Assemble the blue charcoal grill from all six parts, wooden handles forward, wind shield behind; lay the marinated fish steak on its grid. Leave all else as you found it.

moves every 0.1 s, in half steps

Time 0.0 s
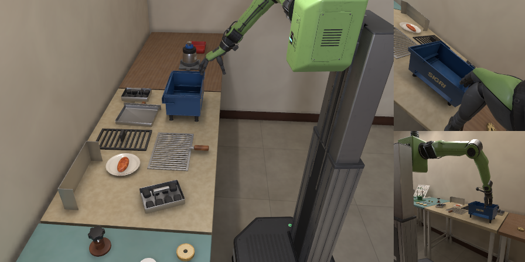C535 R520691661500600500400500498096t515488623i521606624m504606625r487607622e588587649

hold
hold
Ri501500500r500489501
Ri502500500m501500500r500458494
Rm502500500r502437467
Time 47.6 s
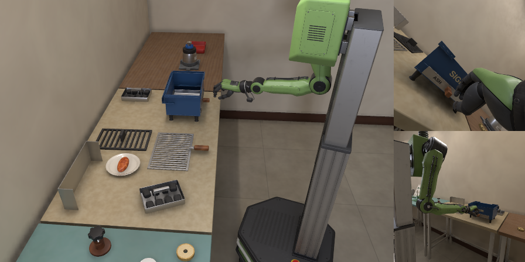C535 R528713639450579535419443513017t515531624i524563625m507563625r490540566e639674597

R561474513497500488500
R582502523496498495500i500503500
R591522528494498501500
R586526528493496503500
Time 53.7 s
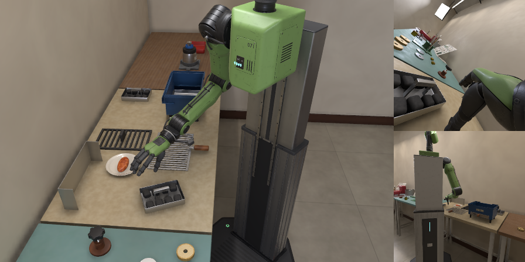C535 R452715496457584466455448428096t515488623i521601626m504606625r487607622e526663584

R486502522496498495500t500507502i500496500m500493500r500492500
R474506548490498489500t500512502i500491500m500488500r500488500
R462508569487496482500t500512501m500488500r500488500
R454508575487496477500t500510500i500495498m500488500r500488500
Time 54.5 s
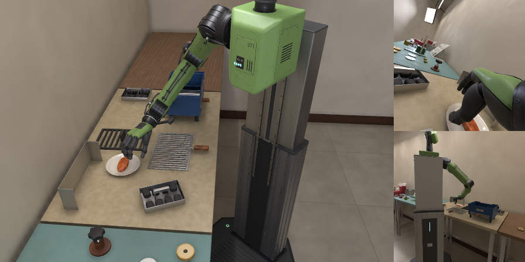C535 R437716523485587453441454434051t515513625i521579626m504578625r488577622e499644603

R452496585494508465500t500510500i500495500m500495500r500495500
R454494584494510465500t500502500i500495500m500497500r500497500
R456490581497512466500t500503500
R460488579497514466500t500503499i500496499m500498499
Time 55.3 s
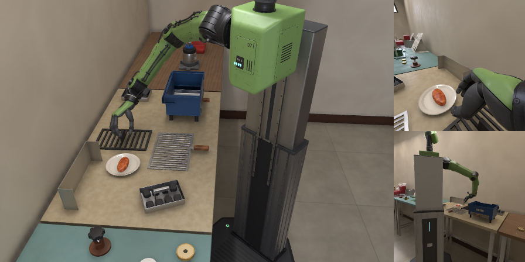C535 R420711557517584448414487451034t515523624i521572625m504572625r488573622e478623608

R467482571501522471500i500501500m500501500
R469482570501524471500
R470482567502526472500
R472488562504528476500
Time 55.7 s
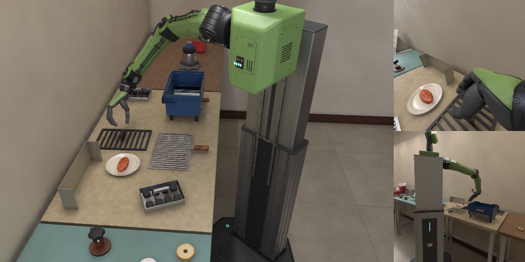C535 R414707571525580446406507467036t515522624i521572625m504572625r488573622e473616608

R479506545507530486500
R489526528510530493500
R498536510511526499500
R504534498511520504500
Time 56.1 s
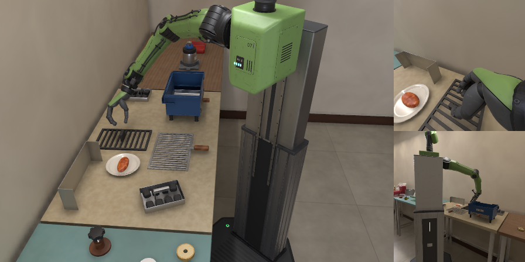C535 R412713576517583447402512487036t515522624i521572625m504572625r488573622e474616609

R502522495508510503500
R500508496503504501500
hold
hold
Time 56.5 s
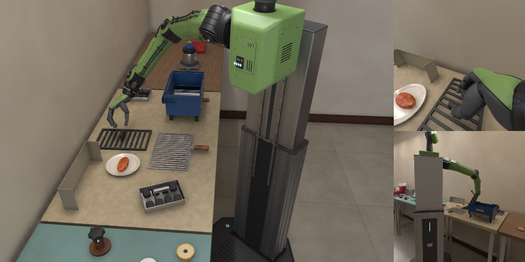C535 R412715576515584448401512491036t515522624i521572625m504572625r488573622e475618609

R502516499502506504500
R506532499504512509500
R507542497505514511500
R506544495505514511500
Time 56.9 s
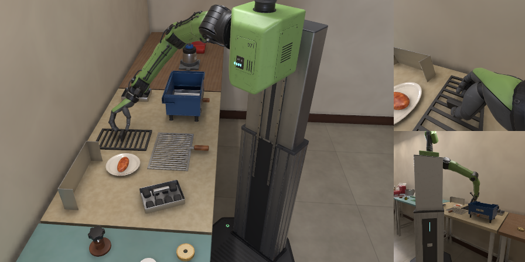C535 R412721575506586449400506499036t515522624i521572625m504572625r488573622e480624609

R505542493504512509500
R504536494502510508500t500504500i500496500m500496500r500496500
R502524495500506504500t500505500m500495500r500495500
R503516496501504502500t500505500i500496500m500495500r500495500
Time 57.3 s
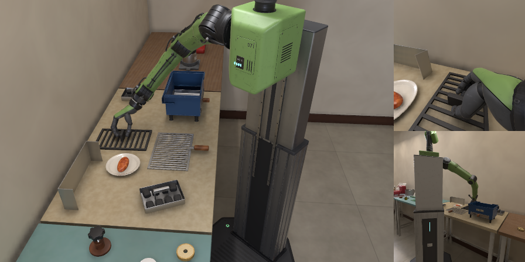C535 R412728574499587450400501505028t515525624i521569625m504568625r488569621e485633607

Rt500502500m500499500r500496500
Rt500507498i499496499m500498499r499494501
Rt501517495i499491497m500495498
Rt503527490i499485495m500492497
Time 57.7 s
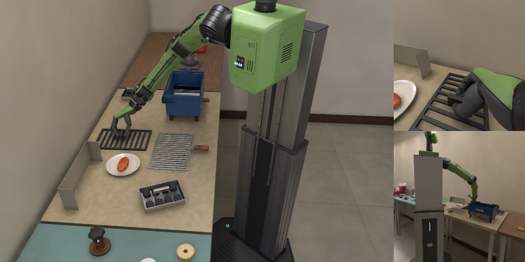C535 R412728574497587451400500505016t515531623i520561623m504564624r488565621e485634606

Rt503529488i500486495m500492497
Rt503528488i500490497m500494498r499496501
Rt503524490i500487496r500497500
Rt502523490i499486495m500495499
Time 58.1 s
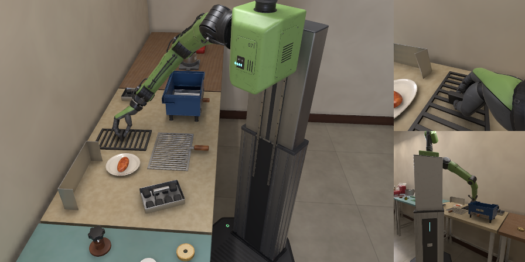C535 R413728574498587450400501506007t516537622i521558623m504559622r487560622e486634606

hold
hold
R498494501499498498500i500486494r500499500
R496486502498496496500
R496472500499494494500t502525489i499483493m501493498r500497500
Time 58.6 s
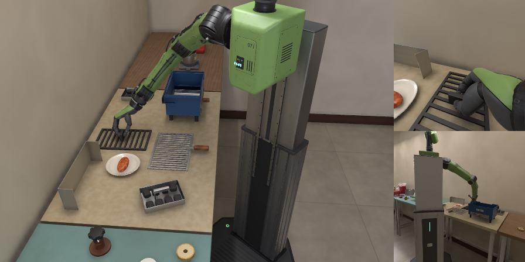C535 R413728574499587450400502505007t515537622i521558623m504560623r487560622e485633607

R494458496498492492500m501492497r501495498
R492452484500496491500
R492448469502502490500t506526489i501482493m500491497r500495498
R493456452504510489500t507527488r500497499e461450503
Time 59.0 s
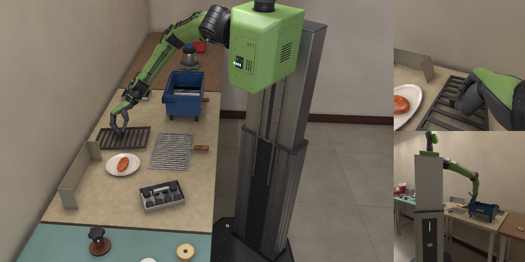C535 R411720571506587450400508503007t513537623i519558624m504559624r488559621e479622609

R498470445507518492500t507528487i501481492e467464500
R505480445509524496500e477482498
R511482453508526498500e486492498
R517482461507528501500e491498500
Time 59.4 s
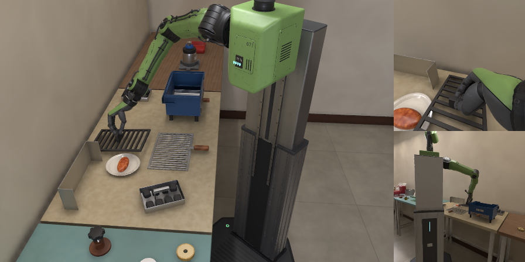C535 R412716561502589454403512519007t514536623i521557624m504558624r488559621e475616609

R521480466507528501500e496504500
R525476468508528503500e497506499
R525472473506528504500e500510500
R525466473507528505500t507529487m501491496e501512497
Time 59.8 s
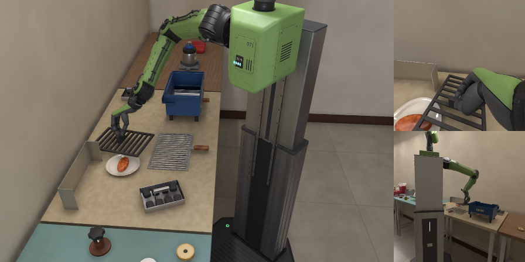C535 R416712555491591460409508540007t514536623i521557624m504558624r488559621e476618609

R524456471508528507500e500516496
R523444465507526510500e497516495
R518432458505522511500e496522491
R512440450505516511500t503522489i499488496r500498499e506534490
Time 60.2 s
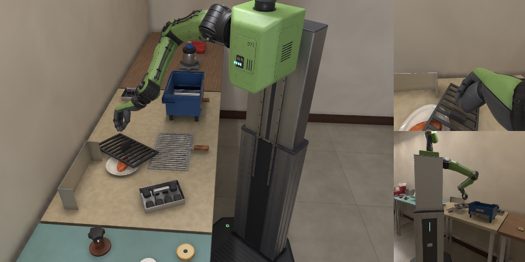C535 R419701547477592468418500557000t516545621i521553623m505552622r488556620e477621608

R501442442501508511500i499488495m500497499r500498500
R497456448499502507500t500495504i500501502m499501503r500498501
R498478472t500495504i501500502m499501503
Rt500498503i501498501m499499502r500497501
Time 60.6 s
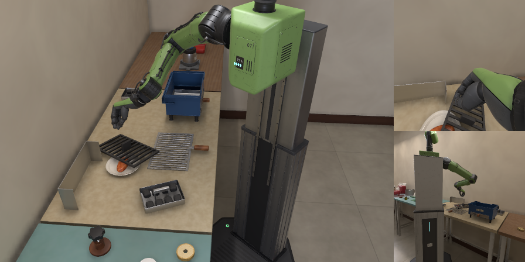C535 R419692538472591469420495560000t515543624i521555625m504553625r488554621e478630605

Ri500495500m500497501r500497500
R500500500t502513495i499492497m500496498 B500500500
Rt503525488i498486493m501493496
Rt502518493i499490496m501495498
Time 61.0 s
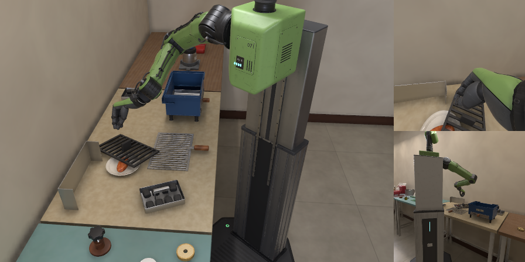C535 R419692538472591469420495559000t514546624i520553625m504550624r488551621e478630604

Rt502509496i500493497m500498499
Rt501501499i501497499m499500500
hold
hold
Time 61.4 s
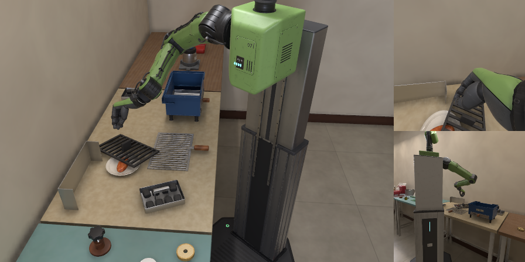C535 R419692538472591469420495559000t514544623i521553625m503551625r488551621e478630605

Rm501499500
hold
hold
Rt500503499
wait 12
R505504473495494498500i500498500
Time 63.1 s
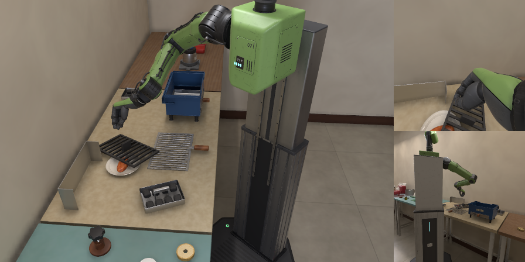C535 R419692538472591469420495559000t514544624i521553625m504551625r488551621e478630605

R510510447489488496500t500498500i500502500m500503500r499503501
R511512426487482495500t500487501i501511501m500513501r499510501
R512514414488478497500t500479501i501517501m500517501r500514500
R513514407488476497500t500480500i500516500m500515500r500516500
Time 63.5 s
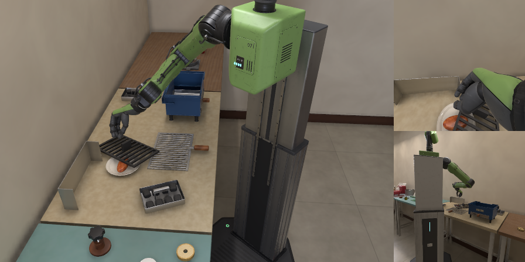C535 R422694523479588458413502550016t514532624i522564627m504562626r487561622e486644598

R513514407488478499500m500510499r500512500
R513512407488478499500r500507500
R513512407489478501500t500499500
R514512409492476502500t501501500i500500499
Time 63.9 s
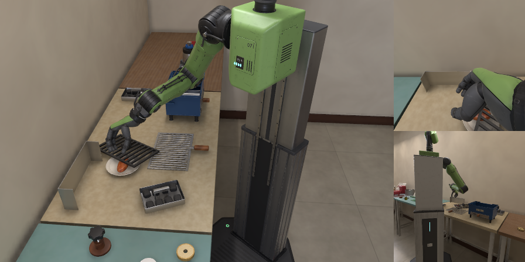C535 R425697503487585449406506534037t514520624i521573626m504572625r487573622e494661583

R516512408495476503500
R516510408495476503500
R517508410495478504500
R515506424497480504500
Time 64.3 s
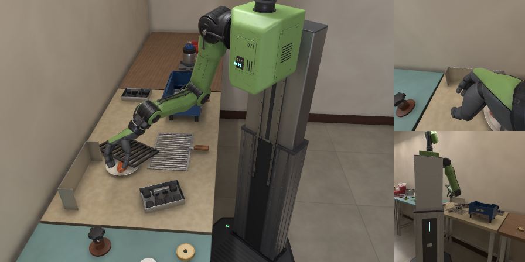C535 R428699484494583444402505518036t515521624i521572625m504572625r487573622e501670565

R513506443499486503500
R507504468500492500500
hold
hold
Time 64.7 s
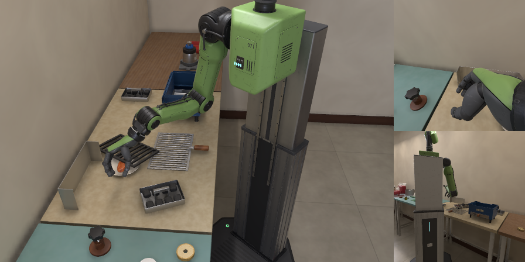C535 R430700476498583444401504511036t515521624i521573625m504572625r487573622e503673557

hold
hold
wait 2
B500500496
B500500486
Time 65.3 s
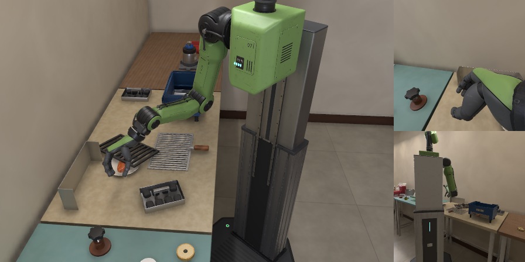C535 R430700476497583444401505511036t515521624i521573625m504572625r487573622e503673557

B500500471
R501500502 B500500458
B500500447
R502498504 B500500438
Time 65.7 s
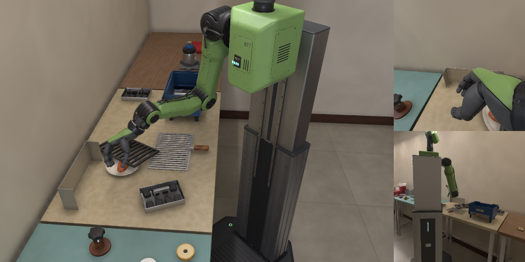C535 R426700491491583444403505522036t515521624i521573625m504572625r487573622e508673563

B500500430
R501500502 B500500424
B501500422
B501500422
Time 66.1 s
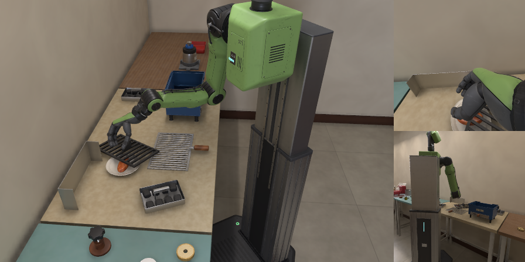C535 R422700521479583448410504542036t515521624i521573625m504572625r487573622e518673574

R498500501 B500500425
B500500430
R500498500 B501500437
B501500446
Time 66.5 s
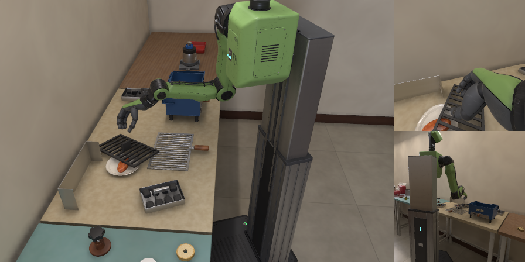C535 R425700550469583453420504560036t515521624i521573625m504572625r487573622e529673582

R499500498500500500500 B500500457
R499500498 B500500471
B500500484
R498500496
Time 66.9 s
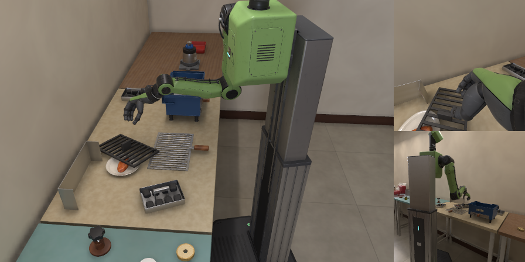C535 R428700562465582456426504567036t515521624i521573625m504572625r487573622e535673584

hold
hold
hold
hold
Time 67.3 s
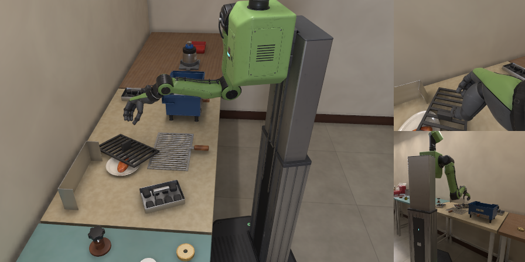C535 R428700562465582456426505567036t515521624i521573625m504572625r487573622e535673584

R489524481500494500500
R478548464501488502500
R477552456501486502500
R481542460501488502500
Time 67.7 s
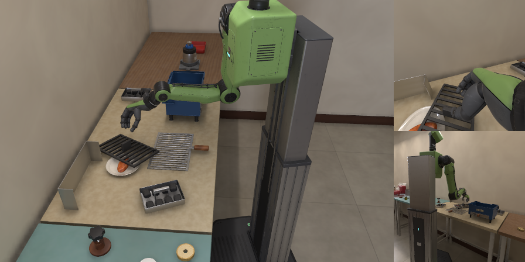C535 R425707556467582454422504562036t515521624i521573625m504572625r487573622e533674577

R491524476
R498508492
hold
hold
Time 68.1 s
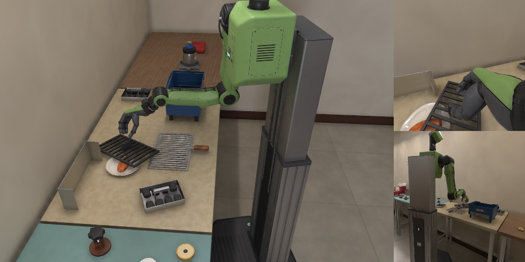C535 R423710553468582453420503560036t515521624i521573625m504572625r487573622e532675574

hold
hold
R496532497500498500500
R492562493
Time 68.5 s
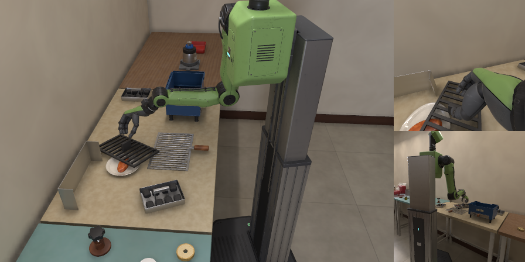C535 R423713552468582453420503560036t515521624i521573625m504572625r487573622e532675574

R491566491500498500500
R495550494500498500500t500503500i500497500m500496500r500495500
R498534496t500504500
R499522498i500497500m500496500r500495500
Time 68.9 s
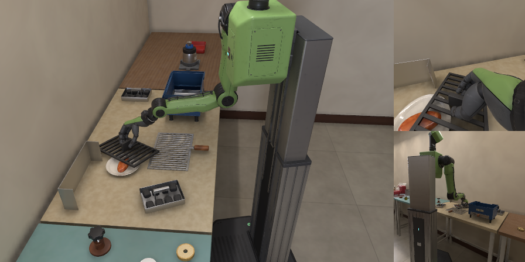C535 R422724551469582452419504558031t515524624i521570625m504569625r487569622e530675571

R499510498t500503500i500497500m500496500r500496500
R502508499t500503500i500497500r500498500
Ri500497500
Ri499500500r500496500
